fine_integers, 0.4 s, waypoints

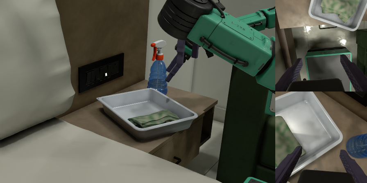R 585 -207 154, 47 17 -87, 48 -87 10, 80. L 388 41 315, 0 0 -100, 0 -100 0, 80. Camera -94 1007 624, 52 -77 -37, -82 -57 5
58469,-20732,15416,-28922,-7871,-8027,7998,38818,4077,31508,-31411,0,32,8000

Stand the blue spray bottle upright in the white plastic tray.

61137,-28248,17442,-29159,-3870,-10372,7998,38818,4089,31527,-31409,3,12,8000
